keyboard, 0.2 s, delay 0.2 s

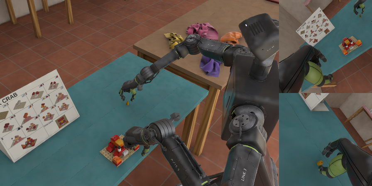R -30 1105 1229, 0 100 0, -98 0 21, 33, tips 15 23 125, 23 71 126, 6 71 126, -10 40 66, -21 39 60. L 23 827 645, 0 100 1, 73 0 -68, 25, tips 14 -19 124, 15 -75 125, 6 -43 74, -10 -40 66, -21 -39 60. Base. Camera 1164, 2 65 76, 100 -4 0

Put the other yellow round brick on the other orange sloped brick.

R> x1 L> x1
